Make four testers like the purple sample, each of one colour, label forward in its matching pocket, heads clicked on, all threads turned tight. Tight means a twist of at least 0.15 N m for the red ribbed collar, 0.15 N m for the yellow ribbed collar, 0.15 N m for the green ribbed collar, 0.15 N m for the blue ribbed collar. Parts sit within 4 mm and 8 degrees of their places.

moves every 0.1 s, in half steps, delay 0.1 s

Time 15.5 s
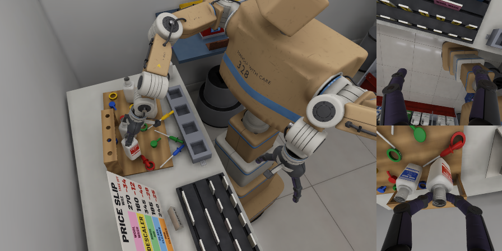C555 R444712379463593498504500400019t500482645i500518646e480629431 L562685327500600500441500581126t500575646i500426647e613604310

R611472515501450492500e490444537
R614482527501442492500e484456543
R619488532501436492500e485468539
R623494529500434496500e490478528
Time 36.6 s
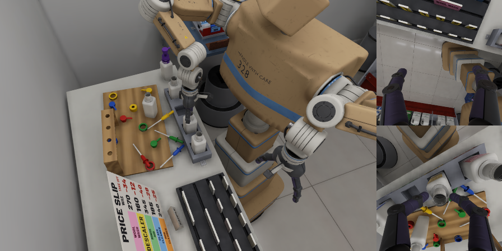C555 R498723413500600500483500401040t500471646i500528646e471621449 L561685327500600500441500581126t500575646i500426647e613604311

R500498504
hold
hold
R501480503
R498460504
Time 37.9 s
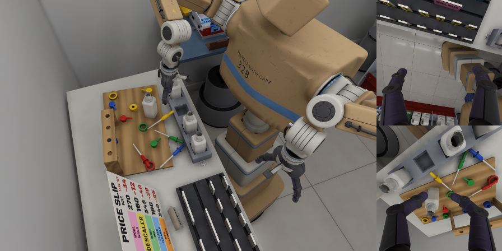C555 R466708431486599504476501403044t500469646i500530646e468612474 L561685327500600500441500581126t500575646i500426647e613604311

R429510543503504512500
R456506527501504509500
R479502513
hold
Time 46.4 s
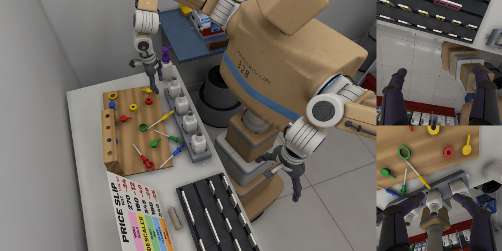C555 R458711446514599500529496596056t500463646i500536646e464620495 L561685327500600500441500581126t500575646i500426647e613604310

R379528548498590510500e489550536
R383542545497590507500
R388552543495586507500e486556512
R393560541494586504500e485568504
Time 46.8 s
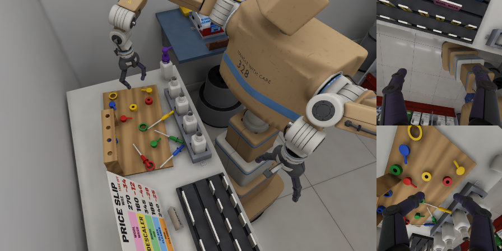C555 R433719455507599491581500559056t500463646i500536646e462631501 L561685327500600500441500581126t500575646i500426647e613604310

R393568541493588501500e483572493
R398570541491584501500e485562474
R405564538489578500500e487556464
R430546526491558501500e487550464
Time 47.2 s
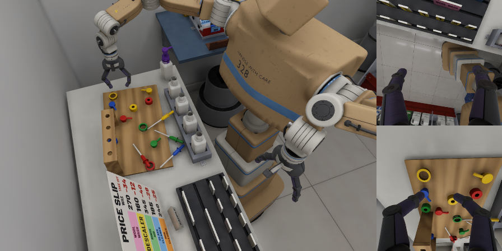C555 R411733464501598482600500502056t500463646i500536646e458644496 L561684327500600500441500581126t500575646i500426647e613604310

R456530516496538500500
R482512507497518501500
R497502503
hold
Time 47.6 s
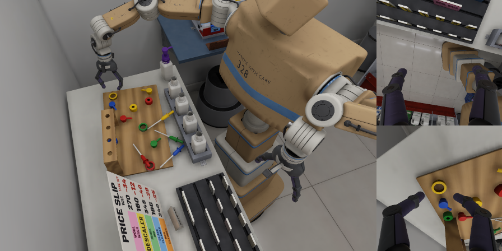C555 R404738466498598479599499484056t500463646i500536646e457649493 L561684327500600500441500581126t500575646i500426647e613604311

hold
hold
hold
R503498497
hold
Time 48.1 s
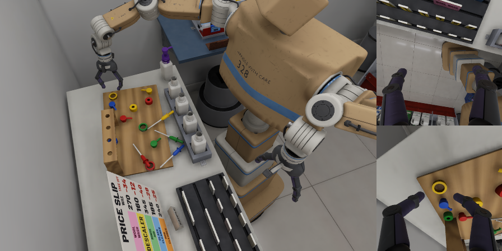C555 R404738466498598479599499485056t500463646i500536646e457649493 L561684327500600500441500581126t500575646i500426647e613604311

R505496498
hold
hold
hold
R503506499
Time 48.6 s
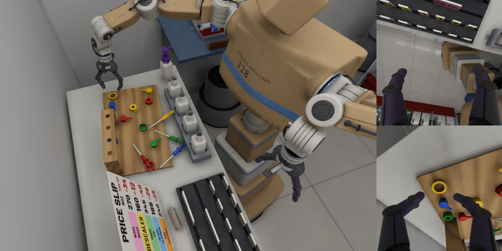C555 R404738465498598479599499485056t500463646i500536646e457649493 L561684327500600500441500581126t500575646i500426647e613604311

R504520495501502503500t500505500i500495500
R503536493
R502546490
R504538491t500504500i500495500
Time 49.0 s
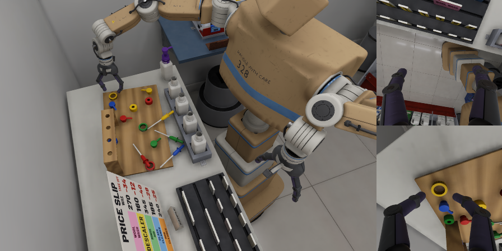C555 R404746464497598480599500484048t500467646i500532646e457654490 L561684327500600500441500581126t500575646i500426647e613604311

R503524493t500504500i500495500
R503510497t500504500
R504502500t500504500i500496500
Rt500504500i500496500
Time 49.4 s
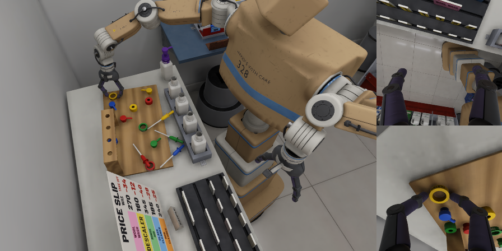C555 R404749463496598480599500484039t500472646i500527646e457657488 L561685327500600500441500581126t500575646i500426647e613604311

Rt500504500i500496500
Rt500501500i500499500
Rt500504499i500492498
Rt500510497i500483495
Rt500515495i500477492
R504492500
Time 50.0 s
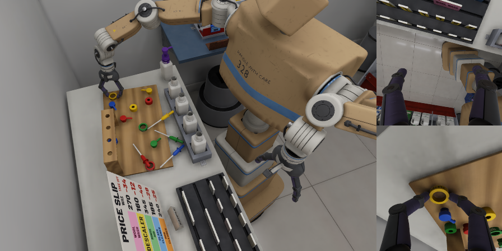C555 R404750463496598480599500484034t500474646i500524646e457657488 L561685327500600500441500581126t500575646i500426647e613604311

R504476500t500516495i500478493
R510458498502496501500
R535436485502484501500
R561418470504472502500i500478492
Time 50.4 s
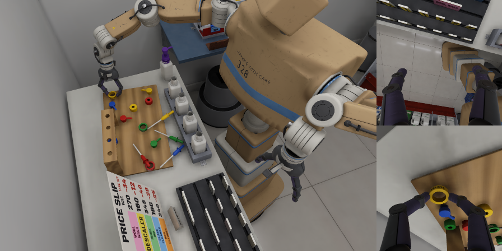C555 R405744462496598480599501486033t500475645i500524646e458651493 L561685327500600500441500581126t500575646i500426647e613604311

R584416458504460500500
R598424449506452501500
R604428445504448500500
R606428446505446498500e505454498
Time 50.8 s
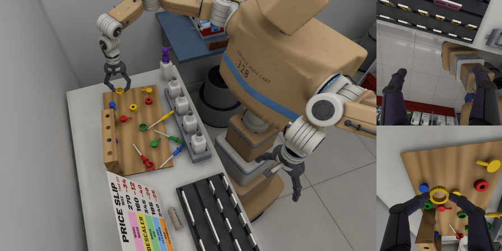C555 R423727453500599483599503517033t500475645i500524646e460641501 L561684327500600500441500581126t500575646i500426647e613604311

R606432446503446497500e504454486
R610436443503446497500e503452473
R613448440503446497500e501454461
R617460439502446496500e501458452
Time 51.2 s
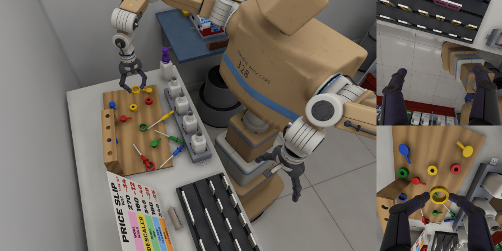C555 R445714441506599487585502553033t500475645i500524646e461631497 L561685327500600500441500581126t500575646i500426647e613604311

R620476438501444494500
R623488437501444494500
R621498437499446493500
R620504438499448493500
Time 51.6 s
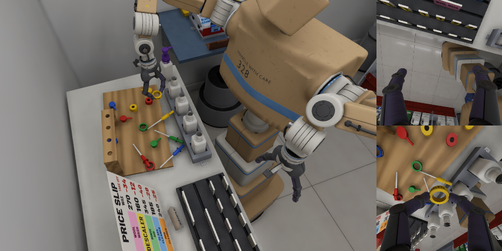C555 R469710428512599492557500582033t500475645i500524646e461626484 L561685327500600500441500581126t500575646i500426647e613604311

R619506440497450492500
R611506445496454494500
R585506458496464494500e513498429
R554504475498478495500
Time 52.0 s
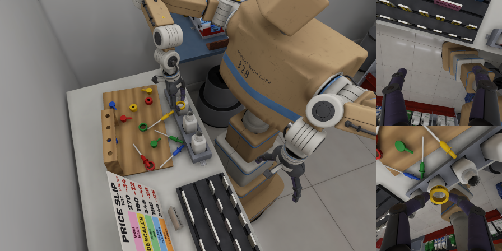C555 R495712415518598496523500597033t500475645i500524646e462625466 L561685327500600500441500581126t500575646i500426647e613604311

R526500490497490497500
hold
hold
R501498503
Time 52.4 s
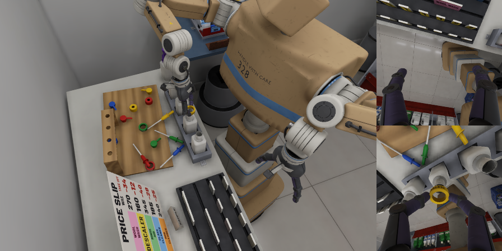C555 R498712413520598495518501598033t500475645i500524646e463625464 L561685327500600500441500581126t500575646i500426647e613604311

hold
hold
R500498504
hold
hold
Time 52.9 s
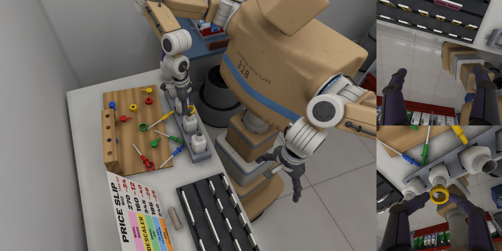C555 R498712413520598495519501598033t500475645i500524646e463625464 L561685327500600500441500581126t500575646i500426647e613604311

hold
R499508502
R499520502
R499532502
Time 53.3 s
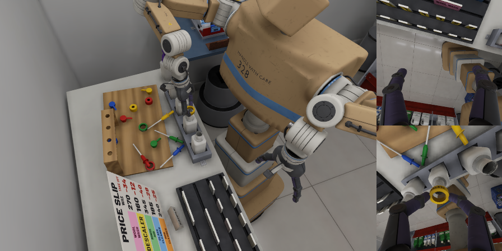C555 R497714413520598495518501598033t500475645i500524646e463627463 L561685327500600500441500581126t500575646i500426647e613604311

R501538503
R501534503
R501526503t500511497i500483495
R501516503t500504499i500494499
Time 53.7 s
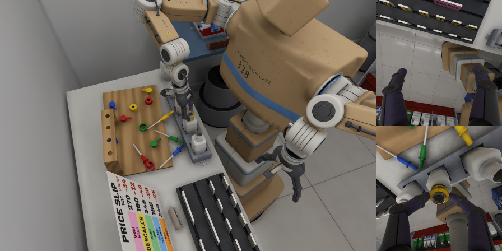C555 R497723413520598495518501598033t500475646i500524646e461632462 L561685327500600500441500581126t500575646i500426647e613604311

R501508503t500499500i500501500
Rt500497500i500503500
Rt500495500i500505500
Rt500491500i500509500
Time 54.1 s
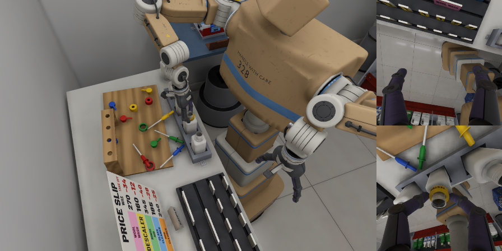C555 R497723413520598495519501598039t500472646i500527647e461633461 L561685327500600500441500581126t500575646i500426647e613604311

Rt500494500i500507500
hold
R501494503
R497482503
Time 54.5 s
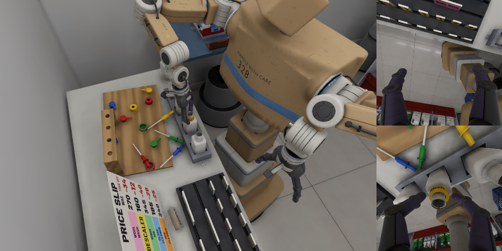C555 R497723413520598495519501598052t500466646i500534647e461633461 L561685327500600500441500581126t500575646i500426647e613604311

R488466502501498503500t500497500i500503500
R467454497500496511500
R439452491498494519500i500502500
R409470483498492530500
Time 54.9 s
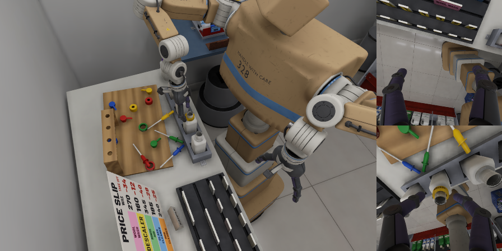C555 R487714412511599495515503599056t500463646i500536646e463626463 L561685327500600500441500581126t500575646i500426647e613604311

R393496476499490539500e516478472
R387522473499488543500e516494459
R393540476500488546500
R415546481500490539500
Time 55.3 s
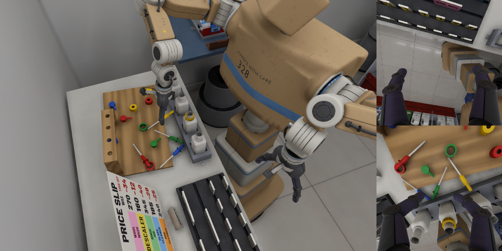C555 R463720406481598495505506600057t500463646i500536646e465625457 L561685327500600500441500581126t500575646i500426647e613604310

R435546485499492532500
R444544489499492528500
R444544489501492529500
R428552486503492534500
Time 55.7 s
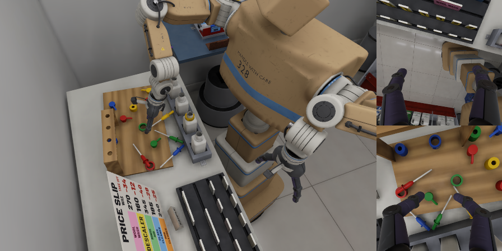C555 R451728403465593495499506600057t500463646i500536646e466631450 L561685327500600500441500581126t500575646i500426647e613604310

R407558484502490540500e503572468
R398552484502490542500e497588481
R402540490502490540500e497584492
R426526494504492532500e501562492
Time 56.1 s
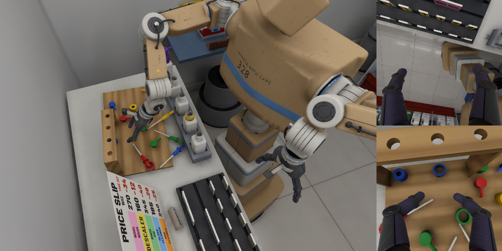C555 R430739400441580494492501600057t500463646i500536646e466647445 L561685327500600500441500581126t500575646i500426647e613604311

R454514500502496520500e501542498
R478506499500498511500
hold
hold
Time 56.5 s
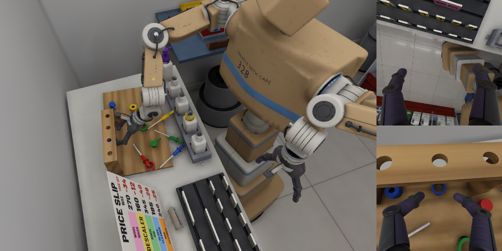C555 R423741399434574494490499599057t500463646i500536646e467652444 L561685327500600500441500581126t500575646i500426647e613604311

R503498503
R500500504
R495506502
R486514503t500505500i500495500
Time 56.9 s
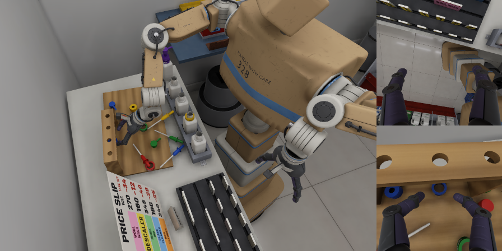C555 R422742399433574494490499599057t500463646i500536646e467653444 L561685327500600500441500581126t500575646i500426647e613604311

R476526500497500501500
R470536500i500495500e502544505
R471532501t500504500i500495500e501542509
R479520504t500504500i500495500e501530507
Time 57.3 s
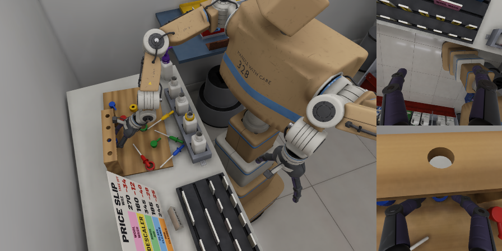C555 R417749399433574493490500599046t500468646i500531647e467660445 L561685327500600500441500581126t500575646i500426647e613604311

R490506502t500504500i500495500
Rt500504500i500495500
Rt500504500i500495500
Rt500504500i500495500
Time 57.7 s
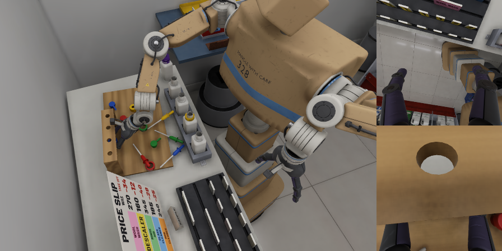C555 R415750399433574493490500599036t500473646i500526647e467662446 L561685327500600500441500581126t500575646i500426647e613604311

Rt500501500i500497499
Rt500506498i500490497
Rt500511497i500482494
Ri500484495
R501494503t500506499i500491498
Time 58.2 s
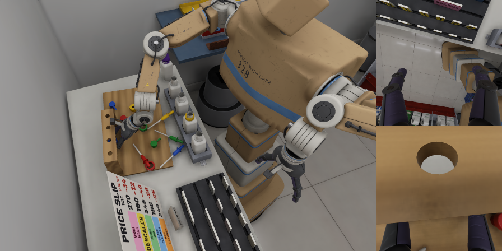C555 R415750399433574493490500599034t500474646i500524646e467662446 L561685327500600500441500581126t500575646i500426647e613604310

R505480504
R511466509499504497500
R534458528496518489500t500506498
R561456546493534482500
